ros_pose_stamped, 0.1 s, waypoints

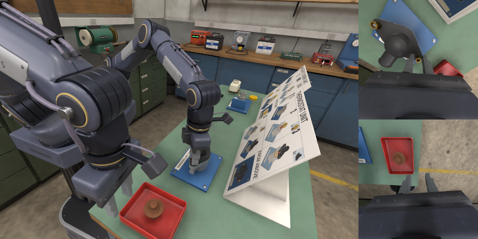R 478 -336 171, 0 0 -100, 0 -100 0, 36. L 565 -88 94, 0 0 -100, 48 -88 0, 21. Camera 642 -484 493, -28 80 -54, 93 36 6
right_pose: {position: {x: 0.4776, y: -0.3361, z: 0.1710}, orientation: {x: -1.000, y: 0.000, z: 0.000, w: 0.000}}
right_gripper: {position: 0.0359}
left_pose: {position: {x: 0.5650, y: -0.0883, z: 0.0941}, orientation: {x: 0.969, y: 0.246, z: 0.000, w: 0.001}}
left_gripper: {position: 0.0211}

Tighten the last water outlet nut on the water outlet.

right_pose: {position: {x: 0.4775, y: -0.3352, z: 0.1709}, orientation: {x: -1.000, y: 0.000, z: 0.000, w: 0.000}}
left_pose: {position: {x: 0.5647, y: -0.0878, z: 0.0940}, orientation: {x: 0.970, y: 0.243, z: -0.001, w: -0.002}}
left_gripper: {position: 0.0001}
